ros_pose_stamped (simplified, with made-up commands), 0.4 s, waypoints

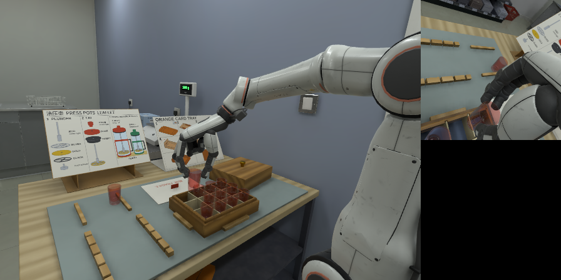R 506 -5 1021, 2 1 -100, 73 68 2, 35, tips 21 38 176, 34 93 178, 9 95 177, -15 61 79, -31 60 72. Base. Camera 4 405 1278, 71 -66 -23, -67 -74 6
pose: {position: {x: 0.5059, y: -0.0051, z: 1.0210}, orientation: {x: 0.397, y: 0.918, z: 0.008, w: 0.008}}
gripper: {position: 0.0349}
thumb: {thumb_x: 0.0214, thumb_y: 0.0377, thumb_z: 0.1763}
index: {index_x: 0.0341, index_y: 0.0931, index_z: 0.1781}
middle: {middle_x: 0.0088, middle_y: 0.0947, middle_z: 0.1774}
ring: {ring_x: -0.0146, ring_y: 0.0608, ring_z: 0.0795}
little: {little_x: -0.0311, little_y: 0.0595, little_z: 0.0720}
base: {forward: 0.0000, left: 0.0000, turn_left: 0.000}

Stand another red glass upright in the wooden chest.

pose: {position: {x: 0.4976, y: -0.0125, z: 1.0062}, orientation: {x: 0.395, y: 0.919, z: 0.002, w: 0.000}}
gripper: {position: 0.0198}
thumb: {thumb_x: 0.0223, thumb_y: 0.0492, thumb_z: 0.1737}
index: {index_x: 0.0330, index_y: 0.0873, index_z: 0.1773}
middle: {middle_x: 0.0087, middle_y: 0.0899, middle_z: 0.1754}
ring: {ring_x: -0.0150, ring_y: 0.0613, ring_z: 0.0791}
little: {little_x: -0.0301, little_y: 0.0588, little_z: 0.0729}
base: {forward: 0.0001, left: -0.0006, turn_left: 0.000}
